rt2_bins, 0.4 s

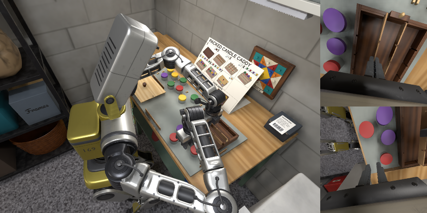R 325 -103 119, 0 0 -100, 95 31 0, 18. L 471 0 68, -1 -1 -100, 95 33 -1, 2. Base. Camera 117 -467 818, 15 65 -74, 97 -23 -1

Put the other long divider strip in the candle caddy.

0 128 128 128 128 128 128 214 126 126 124 128 128 125 255 128 128 128
